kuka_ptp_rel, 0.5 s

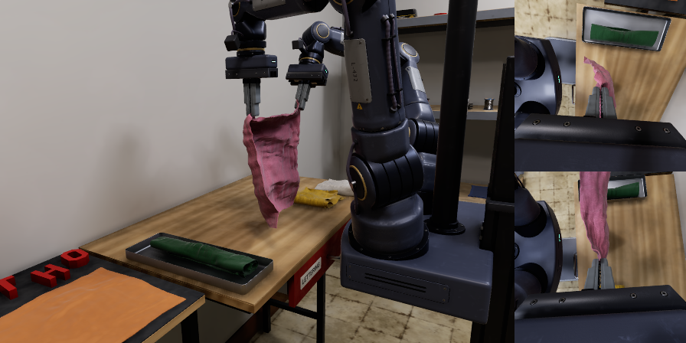R joints 49 32 98 97 -27 81 -40, 376 -88 1140, 1 48 -88, 100 2 2, 2. L joints -43 5 -20 92 -17 92 116, 370 173 1147, 0 0 -100, 100 4 0, 2. Torso joints 488. Base. Camera -111 920 1219, 52 -82 -24, -85 -53 -3

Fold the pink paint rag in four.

R: PTP_REL {A1 -0.91, A2 -0.41, A3 -0.51, A4 -1.08, A5 0.62, A6 1.56, A7 0.27}
R: GRIP(3.0)
L: PTP_REL {A1 -0.06, A2 -0.26, A3 0.11, A4 0.50, A5 -0.07, A6 -0.18, A7 -0.33}
L: GRIP(3.2)
